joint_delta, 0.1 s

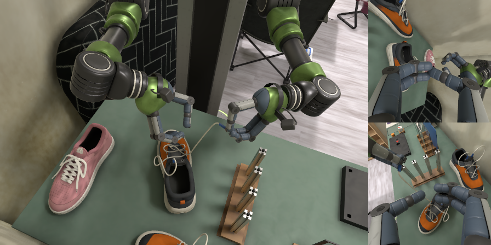R joints -8 7 96 67 -111 41, 497 27 280, 25 70 -67, 89 -43 -12, 15, tips 0 -16 129, 12 16 130, -12 17 130. L joints 19 -14 103 101 -84 69, 476 122 286, 56 -69 -45, -1 -55 83, 0, tips 0 6 129, 12 -4 130, -12 -5 130. Torso joints 803. Base. Camera 810 71 790, -55 -8 -83, -22 98 4

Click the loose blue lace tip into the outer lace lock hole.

R465506512550518640497t500503499i500497499m500498499 L500500501500500500500t500499499i500501500m500502499 B500500500
